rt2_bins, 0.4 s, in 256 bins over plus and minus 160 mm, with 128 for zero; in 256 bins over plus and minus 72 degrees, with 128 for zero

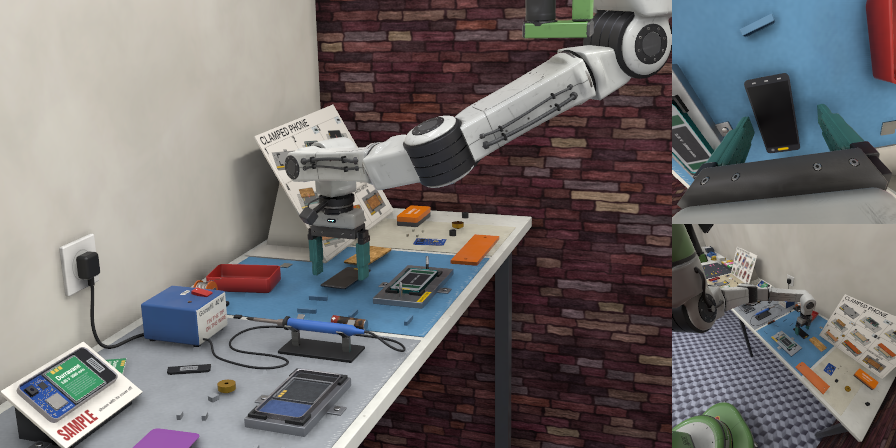R 857 14 846, -1 0 -100, 99 -11 -1, 90. Base. Camera 195 1702 1448, 35 -90 -27, -93 -36 -4

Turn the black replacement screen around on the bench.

0 120 128 122 128 127 128 20 128 128 128
